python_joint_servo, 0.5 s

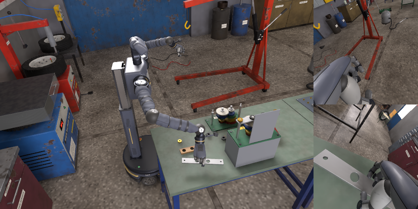R joints 81 80 -102 76 -125 76 -74, 434 -693 44, 0 0 -100, -14 -99 0, 22, tips 17 22 107, 17 72 107, 6 45 62, -10 43 56, -22 41 51. L joints 81 88 -60 126 65 -91 95, 463 419 292, 28 -20 -94, -57 -82 1, 30, tips 16 -16 107, 16 -78 108, 6 -43 74, -10 -40 66, -22 -39 59. Torso joints 716. Base. Camera 204 -1607 1230, -2 80 -60, 99 -4 -9
right.servo_j([1.406, 1.393, -1.780, 1.329, -2.178, 1.321, -1.290])
right.gripper.move(0.022)
right.move_thumb(0.017, 0.022, 0.107)
right.move_index(0.017, 0.072, 0.107)
right.move_middle(0.006, 0.045, 0.062)
right.move_ring(-0.010, 0.043, 0.056)
right.move_little(-0.022, 0.041, 0.051)
left.servo_j([1.421, 1.536, -1.039, 2.198, 1.130, -1.593, 1.663])
left.gripper.move(0.030)
left.move_thumb(0.016, -0.016, 0.107)
left.move_index(0.016, -0.078, 0.108)
left.move_middle(0.006, -0.043, 0.074)
left.move_ring(-0.010, -0.040, 0.066)
left.move_little(-0.022, -0.039, 0.059)
torso.move(0.716)
base.move(0.000, 0.000, 0.000)

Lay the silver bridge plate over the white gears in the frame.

right.servo_j([1.493, 1.418, -1.681, 1.711, -2.233, 1.571, -1.274])
right.gripper.move(0.006)
right.move_thumb(0.018, 0.041, 0.100)
right.move_index(0.020, 0.054, 0.100)
right.move_middle(0.006, 0.045, 0.063)
right.move_ring(-0.010, 0.043, 0.055)
right.move_little(-0.021, 0.041, 0.051)
left.servo_j([1.420, 1.537, -1.039, 2.198, 1.130, -1.590, 1.662])
left.move_thumb(0.016, -0.015, 0.107)
left.move_index(0.016, -0.079, 0.108)
